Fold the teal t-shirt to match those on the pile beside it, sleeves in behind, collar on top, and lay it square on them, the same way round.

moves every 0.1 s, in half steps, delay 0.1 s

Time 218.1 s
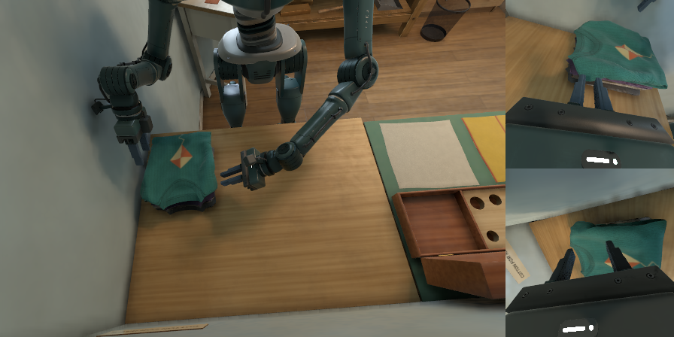C565 R415649333494591459490541591058e413642417 L470668321412547490489500599017e567624381

R488514483501504510488
R486518478501504510500
R488516479501504512492
R488516479501504512500
R486518478501504512493
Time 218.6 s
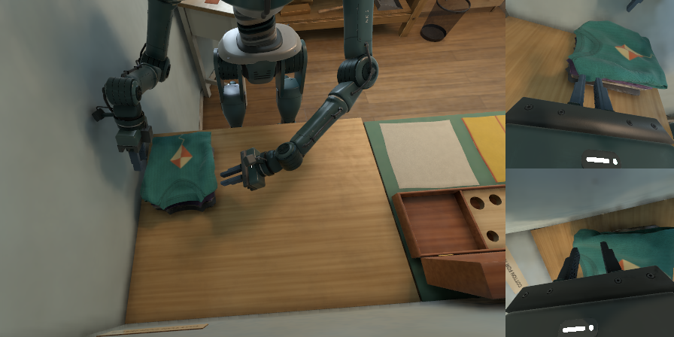C565 R412653328484590460490539592040e412641414 L470668321412547490489501599017e567624381

R486516478501504512500
R488516479501506512493
R488516479501506512500
R488516479501504510493
R486516480501504510500
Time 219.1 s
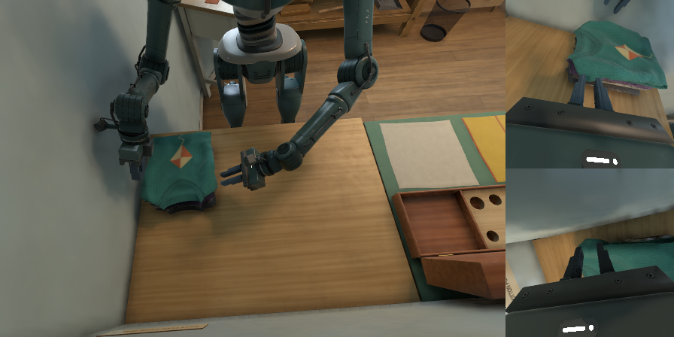C565 R409658322472588462490536593021e413641410 L470668321412547490489501599017e567624381

R488516481501504512493
R488516479501504512500
R488516481501504510500
R490516485501502506500
R493520491
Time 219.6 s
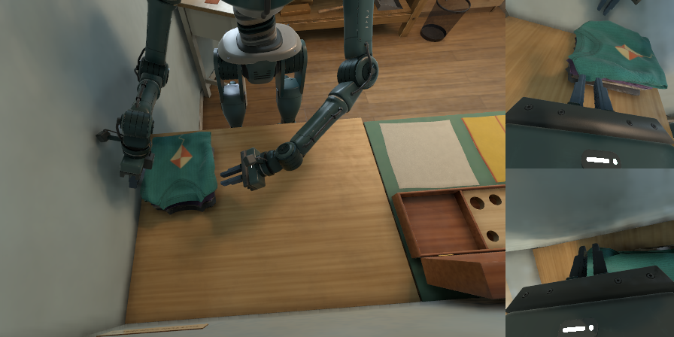C565 R405662316462585464490534593012e413640406 L470668321412547490489501599017e567624381

R495520493
R495520493
R495520493
R495518493
R496510496
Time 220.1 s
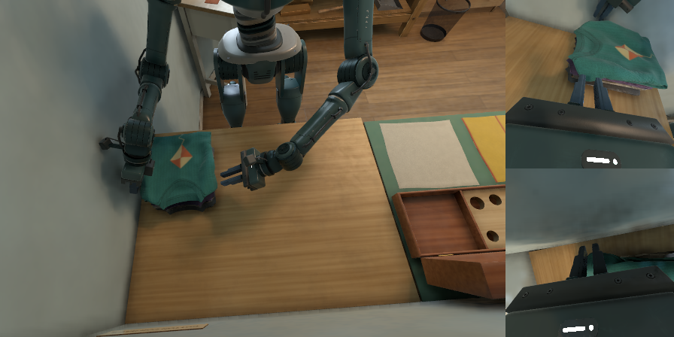C565 R404668314462585465490534594012e414640405 L470668321412547490489501599017e567624381

hold
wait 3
R500508500e494498501
R500516500
R500518500
R500518500
